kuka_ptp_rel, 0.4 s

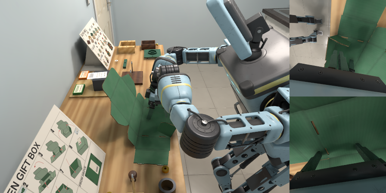R joints 106 33 -80 110 66 -94 80, 515 -126 17, 27 -3 -96, 10 99 0, 109. L joints 124 22 -84 106 99 -92 -12, 436 31 107, -1 -7 -100, 99 -13 0, 6. Torso joints 389. Base. Camera 521 814 729, 2 -83 -56, -100 1 -4

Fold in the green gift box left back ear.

R: PTP_REL {A1 0.01, A2 0.10, A3 0.03, A4 0.08, A5 0.02, A6 0.01, A7 -0.01}
R: GRIP(109.6)
L: PTP_REL {A1 -6.43, A2 14.20, A3 6.32, A4 -1.85, A5 1.64, A6 7.11, A7 -16.28}
L: GRIP(7.2)
